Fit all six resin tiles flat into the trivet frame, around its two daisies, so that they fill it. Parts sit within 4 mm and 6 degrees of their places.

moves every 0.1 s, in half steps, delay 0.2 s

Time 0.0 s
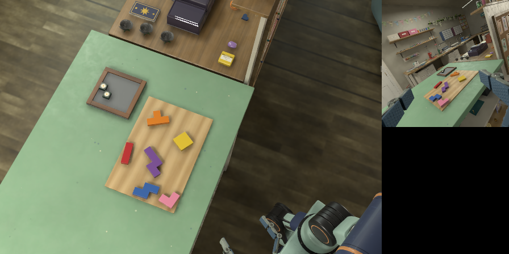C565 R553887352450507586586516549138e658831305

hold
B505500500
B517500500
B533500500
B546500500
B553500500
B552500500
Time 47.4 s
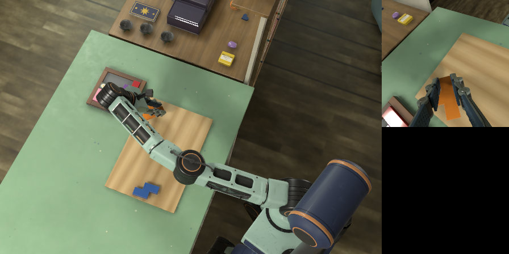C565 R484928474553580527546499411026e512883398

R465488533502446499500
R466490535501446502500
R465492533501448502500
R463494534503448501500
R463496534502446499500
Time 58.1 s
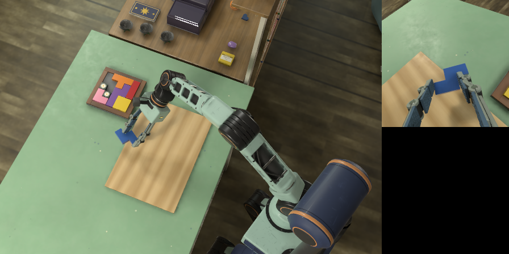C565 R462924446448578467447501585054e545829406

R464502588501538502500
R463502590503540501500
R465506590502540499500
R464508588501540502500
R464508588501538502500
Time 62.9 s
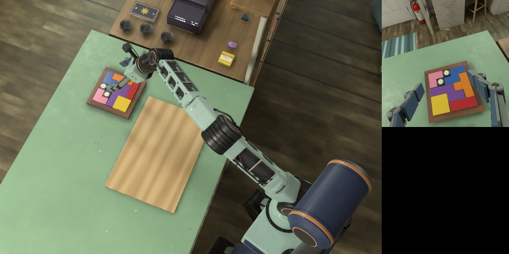C565 R448910497442578522537501593100e534841408

hold
hold
hold
hold
hold
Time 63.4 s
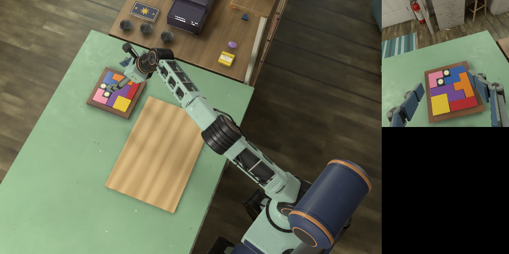C565 R448910497442578522537501593100e534841408

done
